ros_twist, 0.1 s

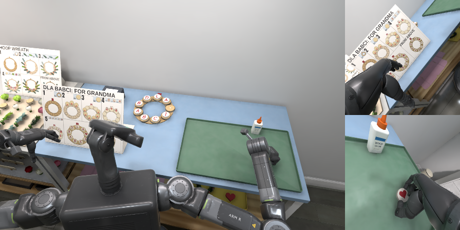R 263 -643 1, 0 0 -100, 30 -95 0, 21, tips 17 21 107, 17 71 107, 6 44 67, -10 40 60, -21 39 54. L 338 308 147, 3 -3 -100, -79 61 -4, 96, tips 15 12 123, 21 -106 124, 4 -106 125, -13 -107 122, -28 -104 102. Base. Camera -246 -168 880, 70 -7 -71, -11 -99 -1

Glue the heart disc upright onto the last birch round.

right_twist: {linear: {x: -0.001, y: -0.002, z: 0.052}, angular: {x: 0.00, y: 0.00, z: 0.00}}
right_gripper: {position: 0.006}
right_thumb: {thumb_x: 0.000, thumb_y: 0.000, thumb_z: 0.000}
right_index: {index_x: 0.000, index_y: 0.000, index_z: 0.000}
right_middle: {middle_x: 0.000, middle_y: 0.000, middle_z: -0.015}
right_ring: {ring_x: 0.000, ring_y: 0.000, ring_z: 0.000}
right_little: {little_x: -0.002, little_y: 0.006, little_z: -0.011}
left_twist: {linear: {x: 0.000, y: 0.000, z: 0.000}, angular: {x: 0.00, y: 0.00, z: 0.00}}
left_gripper: {position: 0.096}
left_thumb: {thumb_x: 0.000, thumb_y: 0.000, thumb_z: 0.000}
left_index: {index_x: 0.000, index_y: 0.000, index_z: 0.000}
left_middle: {middle_x: 0.000, middle_y: 0.000, middle_z: 0.000}
left_ring: {ring_x: 0.000, ring_y: 0.000, ring_z: 0.000}
left_little: {little_x: 0.000, little_y: 0.000, little_z: 0.000}
cmd_vel: {linear: {x: 0.000, y: 0.000}, angular: {z: 0.00}}
